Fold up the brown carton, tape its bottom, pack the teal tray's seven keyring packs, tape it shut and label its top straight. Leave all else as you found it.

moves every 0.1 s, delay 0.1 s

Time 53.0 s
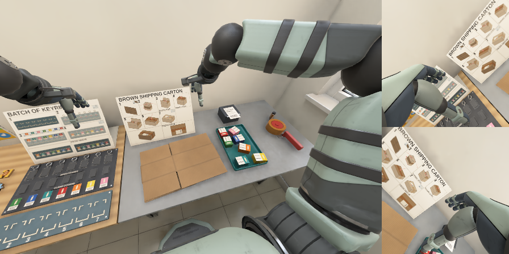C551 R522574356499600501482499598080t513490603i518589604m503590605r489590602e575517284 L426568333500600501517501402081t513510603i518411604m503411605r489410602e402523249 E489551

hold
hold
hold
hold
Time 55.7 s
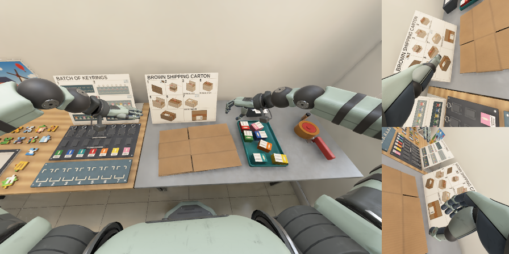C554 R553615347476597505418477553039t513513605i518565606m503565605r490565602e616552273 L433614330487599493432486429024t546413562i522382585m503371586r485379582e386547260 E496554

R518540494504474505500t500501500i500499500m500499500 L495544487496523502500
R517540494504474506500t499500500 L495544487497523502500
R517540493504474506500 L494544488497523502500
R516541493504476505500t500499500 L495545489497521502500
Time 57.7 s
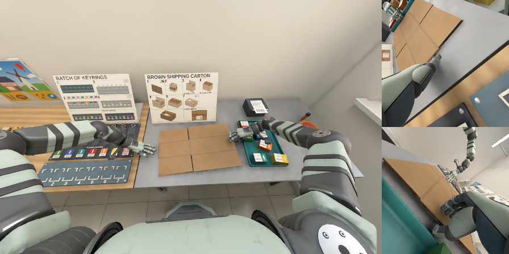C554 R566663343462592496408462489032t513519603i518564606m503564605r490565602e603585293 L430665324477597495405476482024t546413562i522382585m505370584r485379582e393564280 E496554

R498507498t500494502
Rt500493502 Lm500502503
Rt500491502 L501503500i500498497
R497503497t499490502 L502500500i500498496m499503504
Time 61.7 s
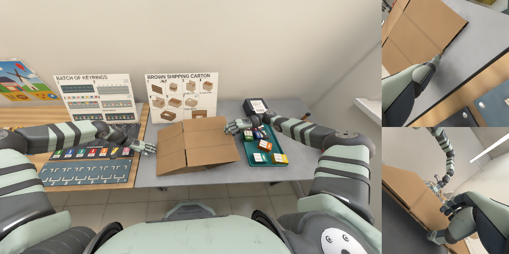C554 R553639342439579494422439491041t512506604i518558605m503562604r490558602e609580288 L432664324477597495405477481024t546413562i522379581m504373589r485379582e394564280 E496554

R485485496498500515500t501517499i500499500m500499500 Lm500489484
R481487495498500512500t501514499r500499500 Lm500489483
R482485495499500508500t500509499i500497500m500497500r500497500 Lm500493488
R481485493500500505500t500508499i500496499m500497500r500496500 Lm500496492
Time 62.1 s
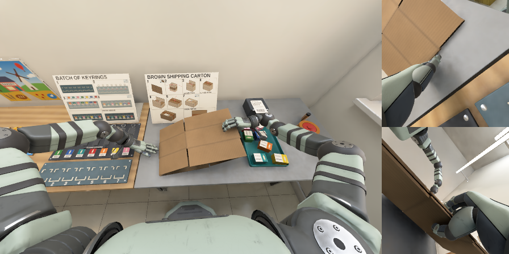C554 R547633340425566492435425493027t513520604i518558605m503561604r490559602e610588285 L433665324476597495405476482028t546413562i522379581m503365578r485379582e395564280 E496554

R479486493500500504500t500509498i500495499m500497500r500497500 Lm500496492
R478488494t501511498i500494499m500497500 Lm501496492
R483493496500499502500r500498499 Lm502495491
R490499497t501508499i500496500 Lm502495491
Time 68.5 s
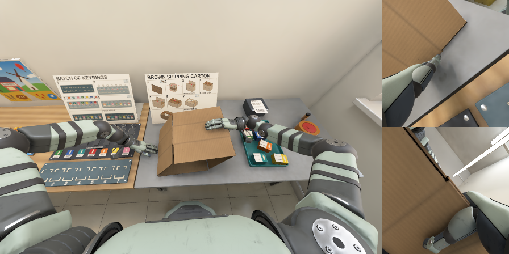C554 R530631337422561491439421493080t513493602i517589604m503589605r489590602e608589287 L433665324477597495405476482025t546413562i522379581m503370584r485379582e395564281 E496554

Rt500501500 Lm502499500
hold
Rt501500500
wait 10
R489497494500502499500 L500501499500501499500
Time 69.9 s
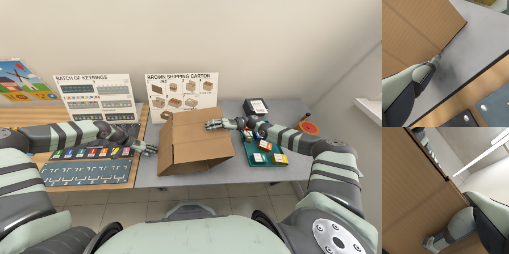C554 R530631337422561491439421493080t513493602i517589604m503589605r489590602e608589287 L433665324477597495405476482026t546413562i522379581m503370585r485379582e394564280 E496554

R478495489500503497500 L499502499501501497500
R471492490500502494500 L499504498501500495500m502499499
R468490493501500492500 L499506498500500493500
R464491495501500490500t499507502r500498500 L500508499500500491500m502498497
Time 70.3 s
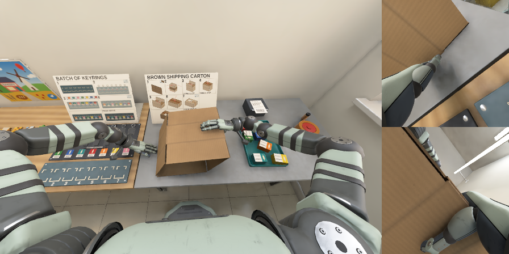C554 R523629335424565494435424495080t514488601i518592603m503593605r489592602e608585288 L433666324481598496404481482025t546413562i522379581m503372587r485379582e393566279 E496554

R463495496501500488500i500494502m500493501e486485515 L500509499501501490500m503498497
R462501495501499487500t497514504i500491504m500490502r500494502 L500509499501501491500
R462505494501499487500t497519505i500487505m500486503r500491503 L501509499501501491500m503496495
R463510494501500487500t496523507i500483507m501481505r501487505 L501508499500500492500m503496494
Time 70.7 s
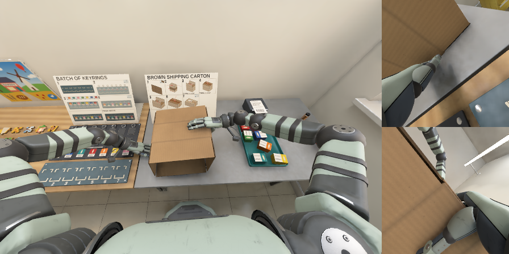C554 R510626334436577495423436493080t516477597i517600599m503602601r489599599e604577293 L433669324496600497402495482024t546413562i522379581m503374588r485379582e390571277 E496554

R463513495501500487500t496523507i501482507m501480505r501488504 L500508499500500492500
R469513496501500487500t499515504m500489502r500499500 L501507499501501492500m502497496
R473515496501500488500t500511503m500493501r500503499 L502507499501501492500m501495494
R475516496502500488500t504507502i500498501m500497500 L502506499501500491500
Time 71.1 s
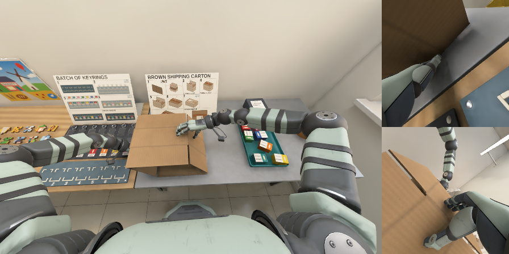C554 R496632332452588496413452492073t512497604i518583606m504583606r490587603e593572301 L434672324509600498402509482025t546413562i522379581m505371584r485379582e390576275 E496554

R477516496502500489500t503503500i500506498m500506499 L502506499501500491500
R486512497501501493500t503502500i499508497m500508499 L502503499501500494500m500496496r500501501
Rt502506501i499509497m500508500 Lm501496496
Ri499508497m500505500 Lm501497497r500501502
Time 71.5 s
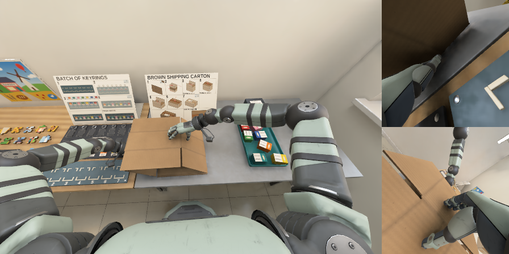C554 R487636332465594498407465492080t514493604i518584606m504587605r490590602e582569307 L434675324521598499404520482025t546413562i522379581m504372586r485378581e389582275 E496554

Ri500507498 Lr500501502
Rt503508502i500506498
Rt503507501
Rt502506501i500499500
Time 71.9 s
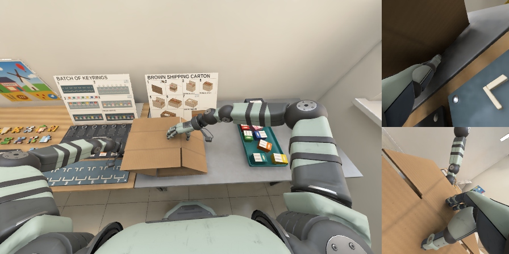C554 R487636333467594499406467492080t514491603i517591603m504592605r490590602e582568307 L434675324522598499404521482025t546413562i522379581m504371586r485378582e389582275 E496554

Rt502505500i500497501m499499500
Rt502503500m499498500
Rt502502499
Ri501500500m499497501
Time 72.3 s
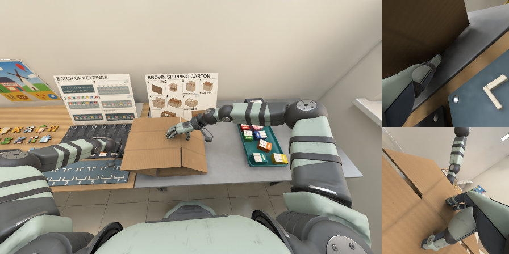C554 R487636332467594499406467492080t514491603i517589604m504592604r490590602e581568307 L434675324522598499404521482025t546413562i522379581m504371586r485378582e389582275 E496554

Ri501500500m499497501 Lr501501501
Rm499496501
hold
Rt502503501m499496502 Lr500500499
Rm499495502 Lm500497496
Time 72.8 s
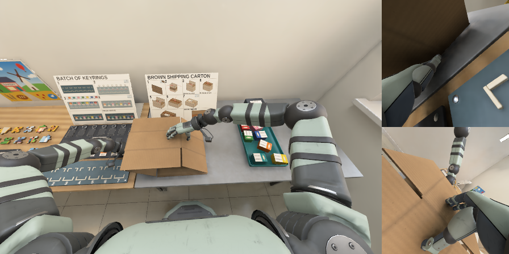C554 R487636332466594499406466492080t514490602i517589604m503592604r490590602e582569307 L434675324522598499404521482025t546413562i522379581m504371586r486378582e389582275 E496554

Ri501500500 Lr500501500
Lr500500501
Rt502504501m499495502
hold
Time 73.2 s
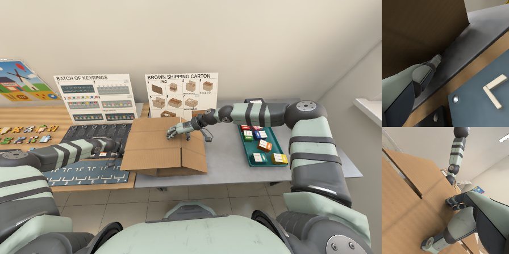C554 R487636332466594499406466492080t514490602i518589604m503591605r490590602e582569307 L434675324522598499404521482025t546413562i522379581m504371586r485378581e389582275 E496554

Rm499494502 Lm501497496r500501500
Rm499494501 Lr500502502
Rt501503501 Lr500501501
Rm499493501 Lr499500500
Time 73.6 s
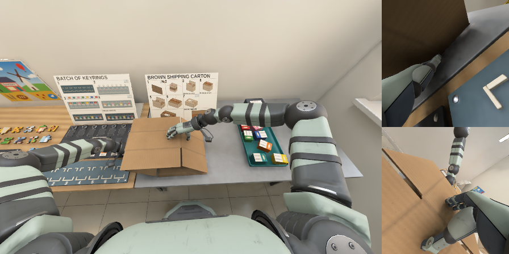C554 R487636332466594499406466492080t514490602i518589604m503591605r490590602e582569307 L434675324522598499404521482025t546413562i522379581m504372586r485378582e389582275 E496554

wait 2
Rt501504500 Lr500501501
Ri501501499
Rm499493501
hold
Rt501504501 Lm500497497
Ri500502499m500492501
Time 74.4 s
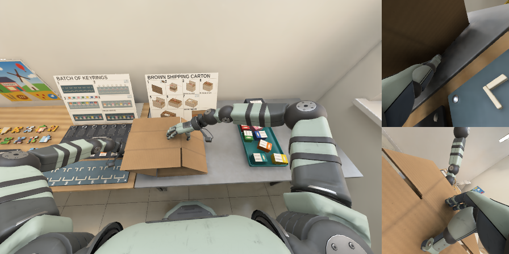C554 R487636332465594499407465492080t514490601i518588605m503591605r490590602e582569307 L434675324522598499404521482025t546413562i522379581m504372586r485378581e389582275 E496554

Rt501505502 Lm500497496
Lm501496495r500501501
hold
Rt501506502m500492502 Lm501497496
Ri501503498
Rt500506501i501503498
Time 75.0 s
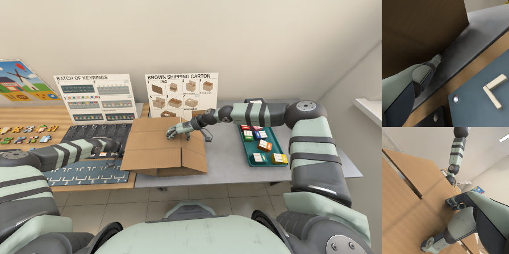C554 R487636332466594499406466492080t514489602i517588605m503590605r490590602e582569307 L434675324522598499404521482025t546413562i522379581m504371586r485378582e389582275 E496554

Ri501504498 Lm501496495r500501501
Ri501504498
Ri501504498m500491502
Ri501504498 Lr500501502
Ri501505497m500490501
Ri500505497
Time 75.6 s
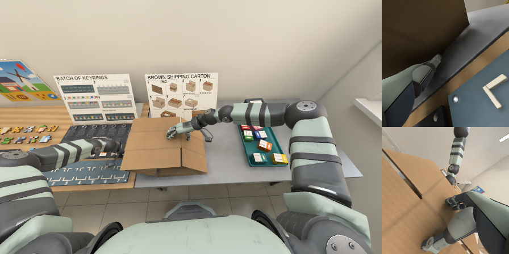C554 R487636332466594499406466492080t514490602i518589604m503591605r490590602e582569307 L434675324522598499404521482025t546413562i522379581m504371586r485378582e389582275 E496554

Lr500501500
Rt500504501i499500500 Lr500501501
Ri500499501m500489502 Lr500501500
Lr500501501
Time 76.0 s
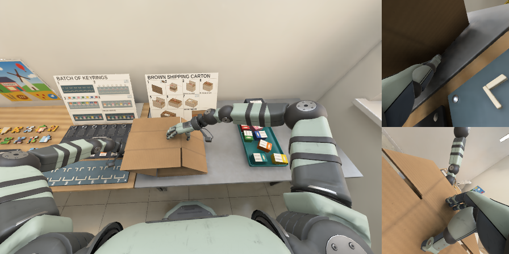C554 R487636332466594499406466492080t514490602i518590604m503591605r490590602e582569307 L434675324522598499404521482025t546413562i522379581m504371586r485378582e389582275 E496554

hold
Lr500502502
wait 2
Rt499505500 Lr500501502
Lm500496495
hold
Rt499504501m501489502
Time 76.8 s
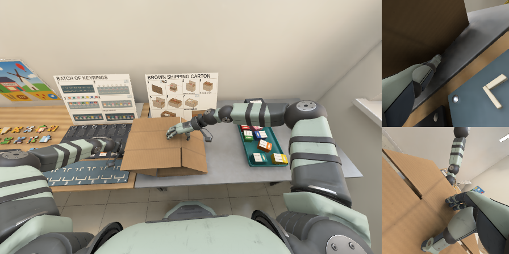C554 R487636332466594499406466492080t513490602i518590604m503590605r490590602e582569307 L434675324522598499404521482025t546413562i522379581m504371586r485378582e389582275 E496554

Lr500501501
Rt499505501m501488501
R503507498499499500500 Lm501496494
R515499499498499506500t499506501e518510494 L502497501500501504500
R529490501498500512500m501488502e533514486 L502493501499501509500e501489502
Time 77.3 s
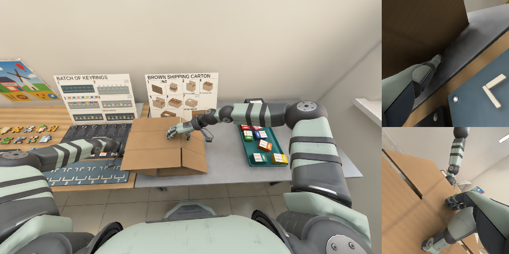C554 R488636332465594498407465491080t513491602i518590604m503589605r490590602e583569307 L435675324521598499404521482025t546413562i522379581m504371585r485378582e390582275 E496554

R537482502498500515500t500503501m500493501 L501491500499500511500m500497496e500488503
R539479502498500516500t500497501m499506500 L501491498499500511500m500498497
R538482502499500516500t500495501m499510499 L500490498499500511500m500502502
R539488502499500515500 L500491499499500512500m500501501
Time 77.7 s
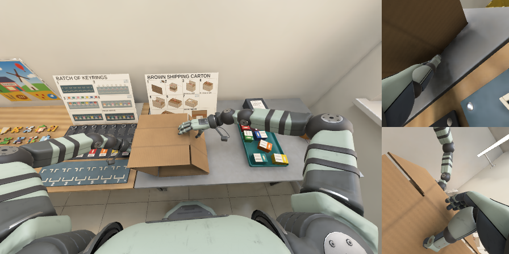C554 R502629333445583496417445493080t512493603i518590604m503582606r490590602e597573299 L434671324506600498402506482027t546413562i522379581m504367580r485379583e389576275 E496554

R540492503498500514500m500505499 L500490500499500513500m499502504r500500499
R541494504498500514500 L501490500498500514500m499502504r500499499
R541495504499500513500 L501489500498500514500r500499499
R538495502499500510500 L502489499499500513500m500501501
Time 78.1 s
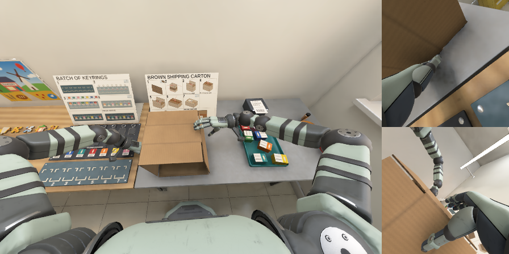C554 R520625334429570494430428494080t512490603i518590604m503589605r490590602e608579289 L434667324486599496403486482026t546413562i522379581m504369583r485378582e392569278 E496554

R523497501499500506500 L501493499499500509500
R507499500
Lm500502502
hold
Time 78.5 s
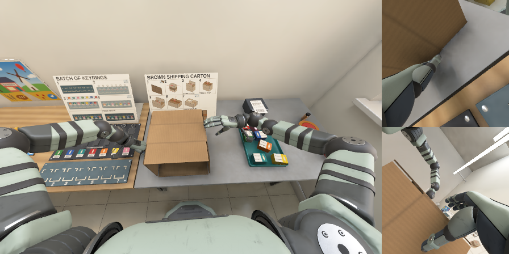C554 R527624335424564494436423495080t512490603i518590604m503589605r490590602e611582285 L433665324476597495405475482026t546413562i522379581m504369583r485378582e394564281 E496554

Lm500503503
Lm500503503
R500499498 L500500498m500503503
R500499498 Lm500503503
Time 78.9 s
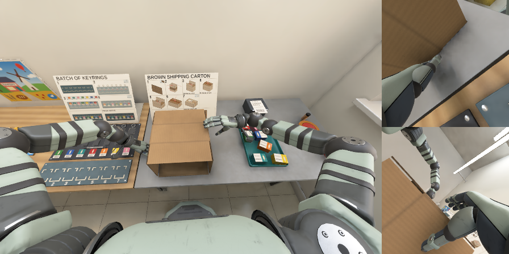C554 R527624335424564494436423495080t512490603i518590604m503589605r490590602e611582285 L433665324476597495405476482025t546413562i522379581m504371585r485378582e395564281 E496554

Lm500503503
Lm501503504
hold
hold
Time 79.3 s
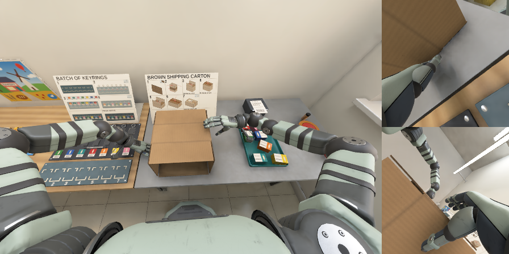C554 R528624335424564494436423495080t512490603i518590604m503589605r490590602e611582285 L433665324477597495405476482025t546413562i522379581m503371585r485378582e394564281 E496554

Lm501502503
hold
hold
Lm500504504
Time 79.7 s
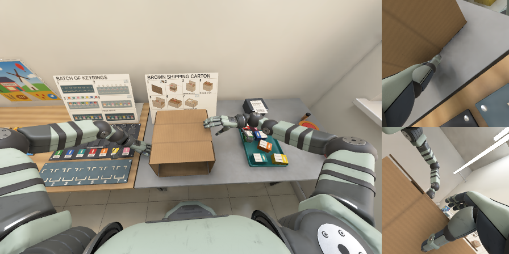C554 R528624335424564494436423495080t512490603i518590604m503589605r490590602e611582285 L433665324477597495405476482025t546413562i522379581m504371586r485378582e394564281 E496554

hold
hold
Lm500501501
R505498499 L495498498m501502501
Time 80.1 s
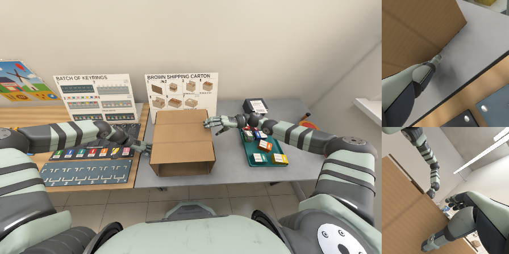C554 R527624335424564494436423495080t512490603i518590604m503589605r490590602e611582285 L433665324477597495404476482025t546413562i522379581m503372586r485378582e394564280 E496554

R519494500500500502500 L482489497500502500500
R529492501497501504500 L473482497
R525496501491503505500 L476482498501501499500m500499499
R516502501484505506500 L485487498501501497500m499498498
